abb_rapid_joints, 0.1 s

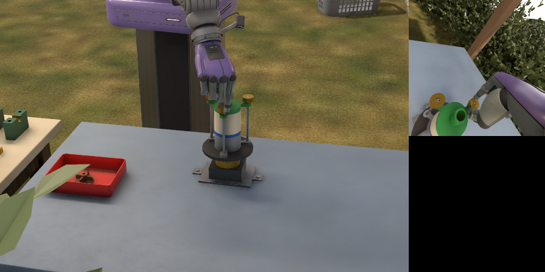R joints -35 90 96 1 -53 -1, 605 409 1001, 0 1 -100, 81 59 0, 3, tips 16 30 122, 16 64 123, 7 32 72, -8 28 66, -17 31 57. Torso joints 702. Base. Camera 1735 777 1561, -83 -30 -47, -33 94 -2
MoveAbsJ [-34.8,90.0,96.1,1.2,-52.6,-1.3], vmax, fine, tool0;
g_MoveTo 2.9;
Set_thumb [15.7,30.3,122.0];
Set_index [16.0,64.4,122.6];
Set_middle [7.1,31.9,71.8];
Set_ring [-8.2,28.4,65.7];
Set_little [-17.0,31.2,56.8];
Set_torso [702.0];
Set_base [0.0,0.0,0.0];

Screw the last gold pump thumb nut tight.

MoveAbsJ [-31.6,90.1,109.9,16.0,-56.6,-27.6], vmax, fine, tool0;
g_MoveTo 2.7;
Set_thumb [16.9,31.5,121.7];
Set_index [16.0,65.0,122.5];
Set_middle [7.1,32.0,73.5];
Set_ring [-8.3,28.4,66.4];
Set_little [-16.7,31.2,57.4];
Set_base [0.1,-0.2,0.0];
